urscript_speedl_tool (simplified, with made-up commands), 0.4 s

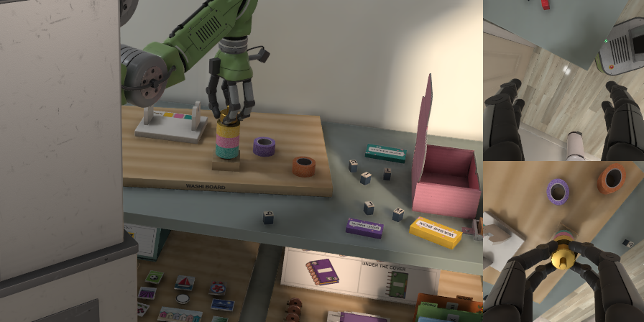R 15 740 1570, 0 100 0, 56 0 -83, 15, tips 20 -15 146, 18 16 145, -18 17 146, -18 -18 146. L -613 721 1522, 7 99 11, 25 9 -96, 126, tips 18 74 147, 18 -74 147, -18 -74 147, -18 74 147. Base. Camera 1707, 3 48 88, 100 -6 0

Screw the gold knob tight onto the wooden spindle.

right: speedl(in_tool([-0.002, 0.000, -0.017, 0.00, 0.00, -1.08]), a=5)
right: rq_move(184)
right: set_thumb([-0.002, -0.037, 0.002])
right: set_index([0.000, 0.035, 0.004])
right: set_middle([0.000, 0.034, 0.001])
right: set_ring([0.000, -0.034, 0.001])
left: speedl(in_tool([0.001, 0.000, 0.000, 0.00, 0.00, 0.00]), a=5)
left: rq_move(0)
left: set_thumb([0.000, 0.000, 0.000])
left: set_index([0.000, 0.000, 0.000])
left: set_middle([0.000, 0.000, 0.000])
left: set_ring([0.000, 0.000, 0.000])
set_base([0.000, 0.000, 0.000])
